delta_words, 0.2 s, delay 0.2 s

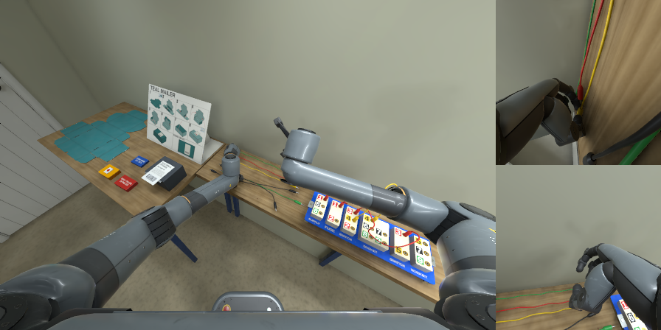R 157 423 452, -28 86 43, 85 1 53, 13, tips 17 26 108, 26 67 109, 6 44 75, -13 40 66. L -110 618 626, -55 68 49, -51 19 -84, 0, tips 17 -35 107, 25 -59 109, 6 -44 75, -13 -40 66. Base. Head 0 48. Camera 624, 0 74 67, 100 0 0

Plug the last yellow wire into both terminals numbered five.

R away 1 tipaway 0 open 1t500500500i500500500m500500500r500500500 L left 3 down 5 near 2 tipaway 0t501495497i499507496m500500497r500500497 B500500500
